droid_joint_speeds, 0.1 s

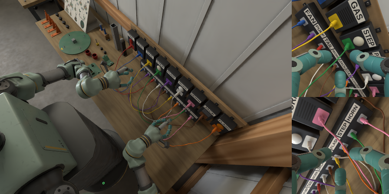R joints 30 51 -62 135 8 -90 -77, 516 -230 151, 95 -1 -32, -32 1 -95, 31, tips 0 -23 147, 20 12 147, -20 12 146. L joints 51 22 -64 138 54 -145 -57, 516 86 245, 91 0 -42, 42 0 91, 31, tips 0 24 147, 20 -11 147, -20 -12 147. Torso joints 415. Base. Camera 298 -285 894, 28 30 -91, 76 -65 2

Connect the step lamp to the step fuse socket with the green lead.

[-0.01, 0.04, 0.01, 0.03, 0.02, 0.04, -0.01, 0.79, 0.000, 0.000, 0.000, 0.000, 0.000, 0.000, 0.000, 0.000, 0.000, 0.01, 0.00, 0.04, 0.02, 0.07, -0.05, 0.02, 0.78, 0.000, 0.000, 0.000, 0.000, 0.000, 0.000, 0.000, 0.000, 0.000, -0.001, 0.000, 0.000, 0.00]
